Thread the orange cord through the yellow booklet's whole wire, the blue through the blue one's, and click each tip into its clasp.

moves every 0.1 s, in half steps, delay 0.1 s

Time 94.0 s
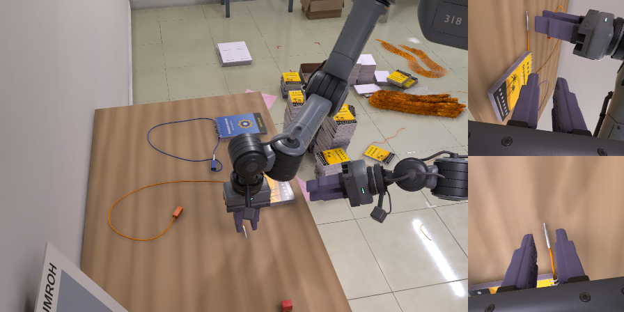C542 R502701416499600500402499480025e553655483 L537683426407534512466406505020e676651401

R499516490500500500493
R501532480
R503536482500502500500
R502532492
R500518498
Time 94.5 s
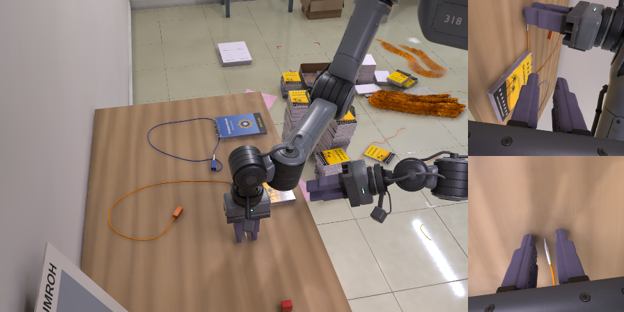C542 R502709412499600500402500481025e557654478 L537683426407534512466406505020e676651400

hold
hold
R498502500500500502480
hold
hold
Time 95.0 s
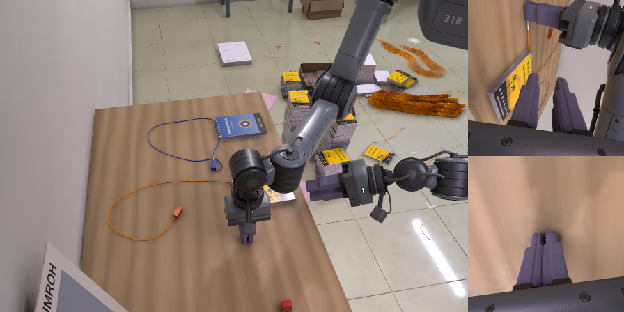C542 R502709412499600500402499481002e557654478 L537683426407534512466406505020e676651400

hold
hold
hold
R502484502500504500500 L500500500500500500503
R504468504500508500500 L496502500
R506462508500516500500 L476508499
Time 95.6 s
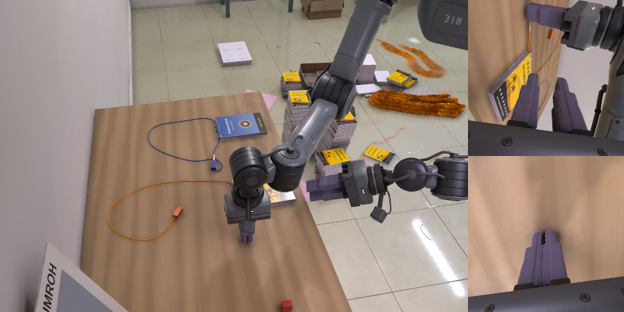C542 R503705413499600500401499484002e555654479 L537683426407534512466406505020e676651401

R509466514500524500500 L452518499
R511470515500526498500 L434524500500502500503
R511474513500524498500 L428528498
R509478512500522500500 L432526498
R507480510500518500500 L442524497
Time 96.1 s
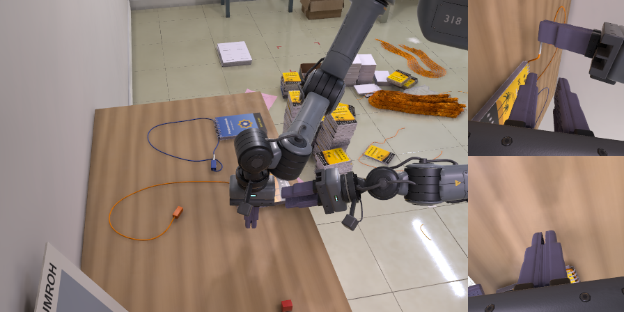C542 R505697416499600500400499508002e550655485 L519690425407534513466406505023e659649407

R506484508500514500500 L454518499
R506488506500512500500 L466514498500502500500
L482508499
hold
R502500500
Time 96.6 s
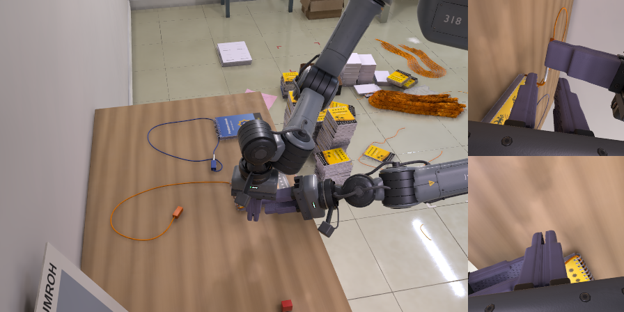C542 R506695417499600500401499515002e547654488 L512692425407534514466406505023e650647412

hold
hold
L484506501
L470512504
L466512506
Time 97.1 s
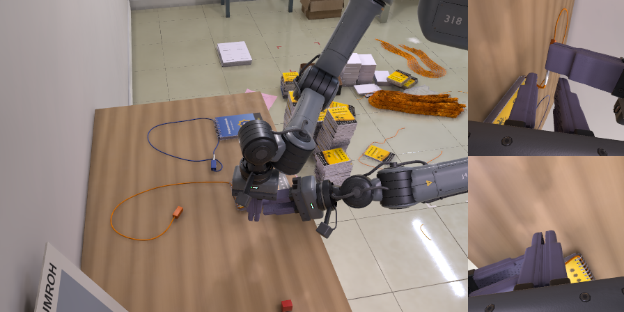C542 R507695417499600500401499515002e547654488 L508694426407534514466406505023e646646414

L474510504
L488508501
hold
L500500500
L500500500500500500477
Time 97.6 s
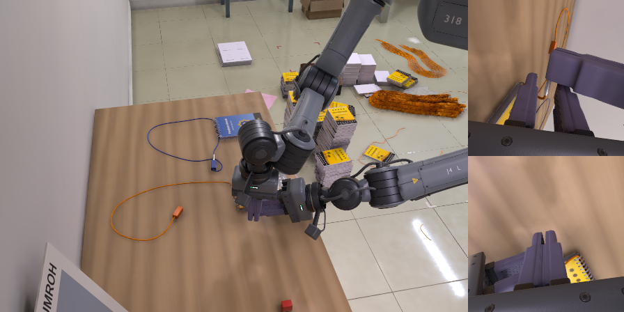C542 R507695417499600500401499515002e547654488 L506695426407534514466406505023e641644417

hold
hold
hold
L500500500
hold
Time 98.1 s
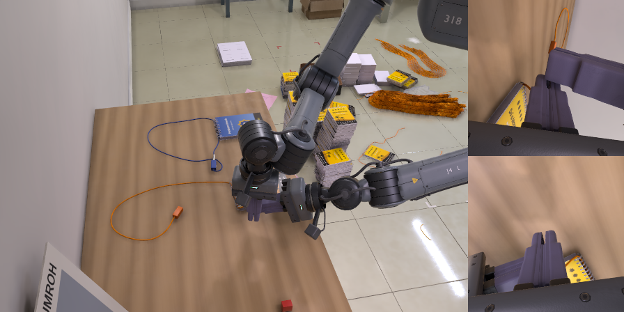C542 R507695417499600500401499514002e547654488 L506695426407534514466406505003e641644417

hold
hold
R500500500500500500513
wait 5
R493490490500500500514
R484474475
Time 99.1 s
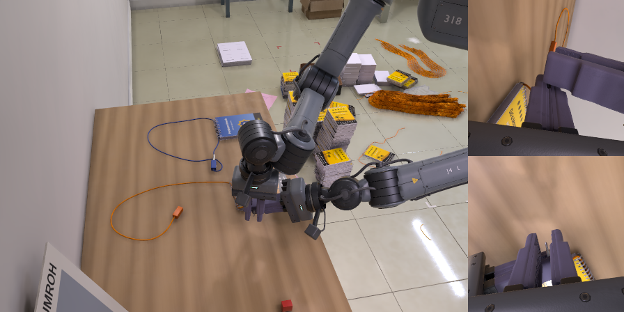C542 R506694417499600500401499514029e547654487 L506695426407534514466406505003e641644417

R464474474
R433492492500502500500
R413508513500508500500
R409514527500512500500
R408516536500516500500
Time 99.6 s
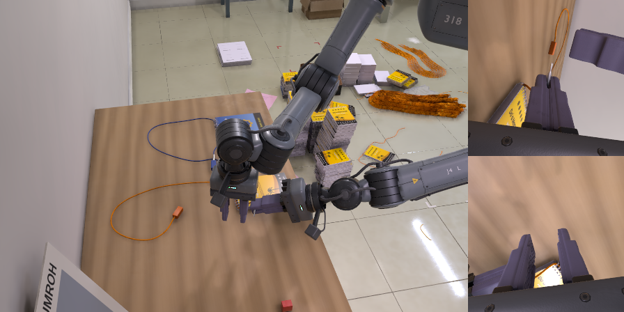C542 R488692416500600500402500520029e544647478 L506695426407534514466406505003e641644417

R408516538500518500500
R410516537500516502500
R414516535500516502500
R424514533500514502500e467460490
R434512528500512502500e468464496
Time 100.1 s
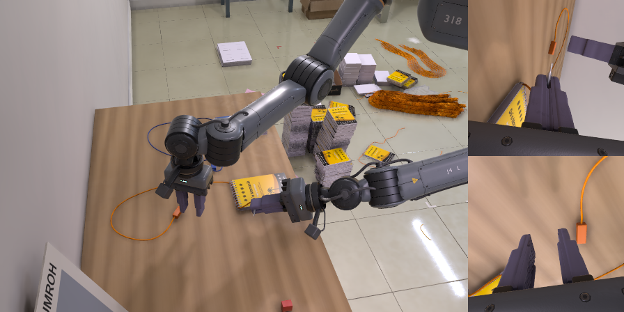C542 R465697426500600500406500534029e536636472 L506695426407534514466406505003e641644418

R453518525500510502500
R481524519
R497522514
R500514508
hold
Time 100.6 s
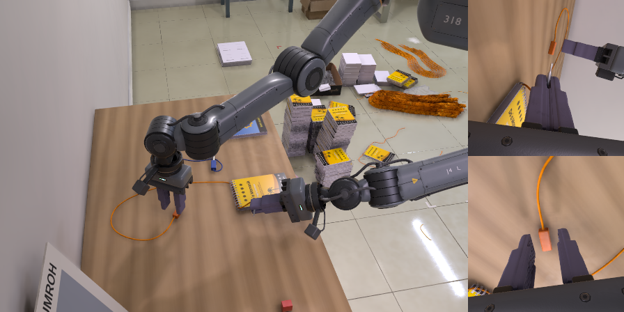C542 R459702431500600500408499538029e533633472 L506695426407534514466406505003e641644417

hold
hold
R504514500500504500500
R504526502500508500500
R502528502500506500500
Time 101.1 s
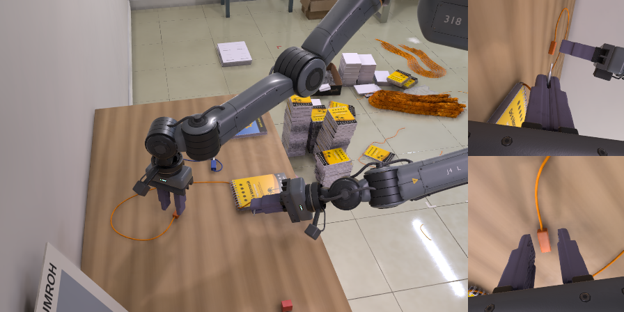C542 R459704431499600500408499540029e534633472 L506695426407534514466406505003e641644417

R500524500
hold
R502504500
hold
R500500500500500500470
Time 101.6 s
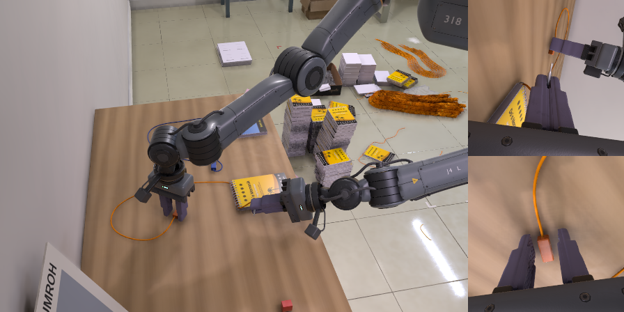C542 R459708431499600500409499542029e534633472 L506695426407534514466406505003e641644417

hold
hold
hold
hold
hold
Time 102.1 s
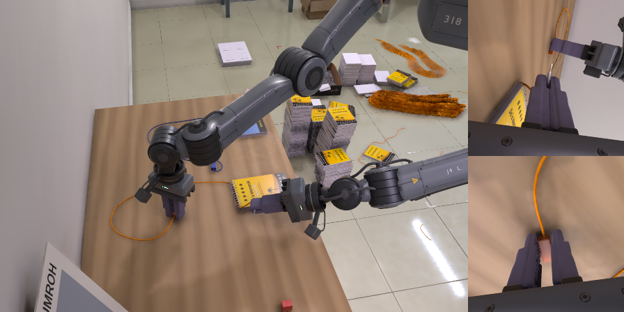C542 R459708431499600500409499542013e533633472 L506695426407534514466406505003e641644417

hold
hold
R510476495
R523454487
R546456471500494500500
R568468458500488498500
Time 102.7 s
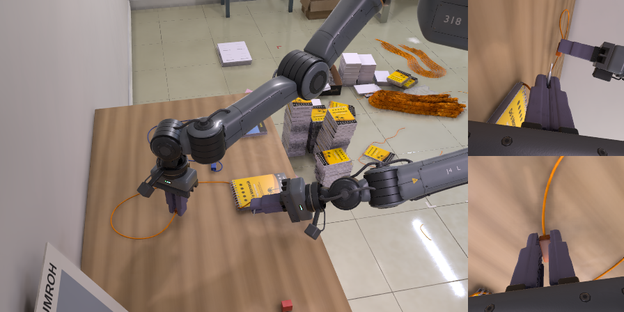C542 R466699426499600500408499539013e537637472 L505695426407534514466406505003e641644417

R581480449500484498500
R585488447502482500500
R585490449502482500500e532528504
R583490449500482498500e530522502
R579492451500484498500e526516496
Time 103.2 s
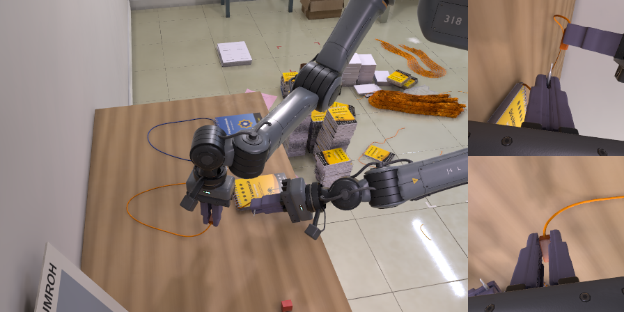C542 R487696413499600500403499525013e546644472 L506695426407534514466406505003e641644418

R573492456500484498500
R566494470500488500500
R557496489500492500500
R539500512
R519500523
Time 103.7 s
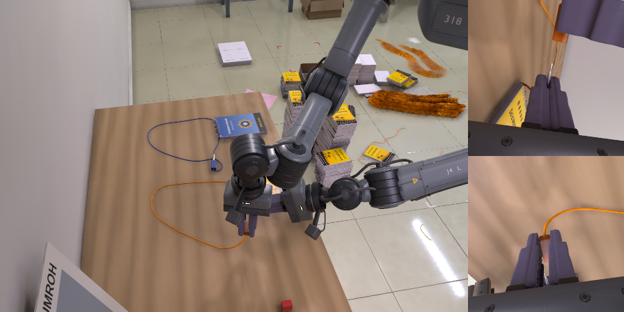C542 R504695408499600500401499515013e549649476 L506695426407534514466406505003e641644417

R507500518
R502500506
hold
hold
hold
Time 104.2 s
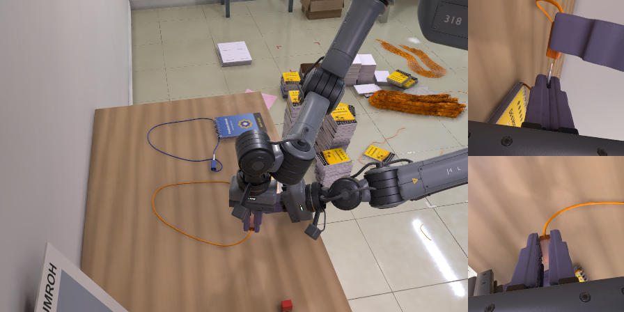C542 R505695410499600500401499515013e549650478 L506695426407534514466406505003e641644417

hold
hold
R498500502
hold
hold
hold
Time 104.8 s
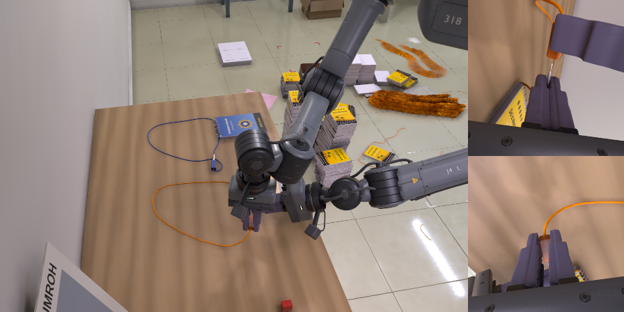C542 R505695410499600500401499515013e549650479 L506695426407534514466406505003e641644417

R502500504
R502500508
R503500510
R502500508
R503500510 L500500498
R503500514 L500500492
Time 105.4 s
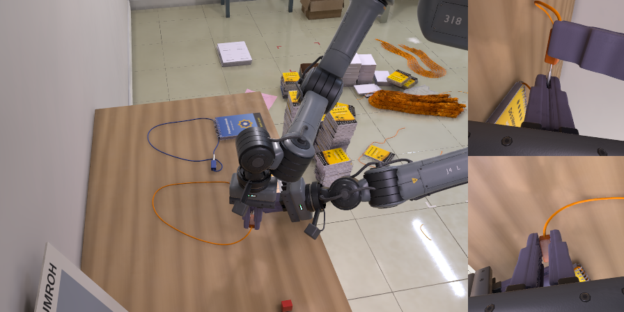C542 R505695412499600500401499515013e548652482 L506695426407534514466406505003e641644417

R501500514 L499500490
R503502514 L499502486
L499502484
hold
hold
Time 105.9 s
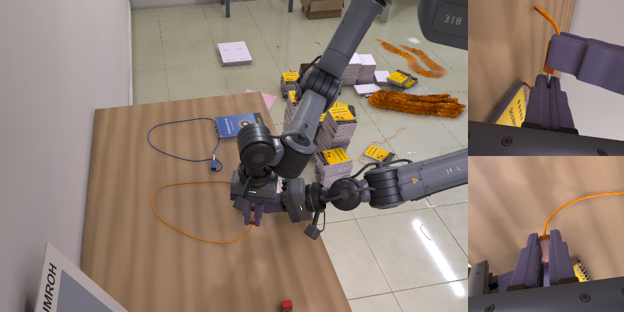C542 R506695414499600499401499515013e548653484 L506695426407534515466406505003e641644417

hold
L500500494
R500502500 L500500498
R498500498 L500500502
R498500496 L500500504
L500500506
